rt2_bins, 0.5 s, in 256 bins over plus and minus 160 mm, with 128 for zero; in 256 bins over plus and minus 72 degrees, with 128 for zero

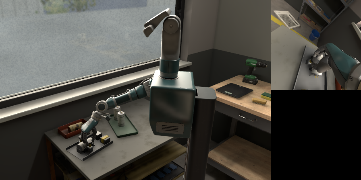R 497 -293 896, -1 -2 -100, 70 71 -2, 20, tips 15 30 124, 23 65 125, 6 65 126, -9 40 60, -21 40 54. Base. Camera 31 973 1800, 14 -91 -39, -99 -16 1

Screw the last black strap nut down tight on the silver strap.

0 129 131 128 128 127 53 241 128 128 128 128 128 128 128 127 128 128 129 126 128 128 126 128 128 128
